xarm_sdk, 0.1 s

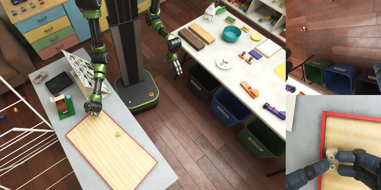R 401 -472 807, -8 -6 -99, 79 60 -10, 9, tips 0 -14 130, 12 12 130, -12 13 131. L 370 236 953, 55 3 -84, -83 -5 -55, 126, tips 0 75 145, 12 -74 147, -12 -73 147. Base. Camera 1073 -267 2107, -45 14 -88, 37 93 -3
right.set_servo_cartesian([401.4, -472.1, 806.7, -174.1, -0.2, 127.4])
right.set_gripper_position(62)
right.move_thumb(0.0, -13.8, 129.8)
right.move_index(11.5, 12.3, 130.4)
right.move_middle(-11.5, 12.7, 130.6)
left.set_servo_cartesian([369.7, 235.6, 952.9, -146.7, 0.0, -86.9])
left.set_gripper_position(850)
left.move_thumb(0.0, 75.2, 145.4)
left.move_index(11.5, -74.1, 146.5)
left.move_middle(-11.5, -73.5, 146.5)
base.move(0.0, 0.0, 0.0)

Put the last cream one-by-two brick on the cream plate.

right.set_servo_cartesian([401.3, -472.0, 806.8, -174.0, -0.2, 127.4])
right.set_gripper_position(3)
right.move_thumb(0.0, -8.9, 129.8)
right.move_index(11.5, 7.4, 130.4)
right.move_middle(-11.5, 7.7, 130.6)
left.set_servo_cartesian([369.5, 235.6, 952.9, -146.8, 0.0, -86.9])
base.move(-0.1, 0.0, 0.0)
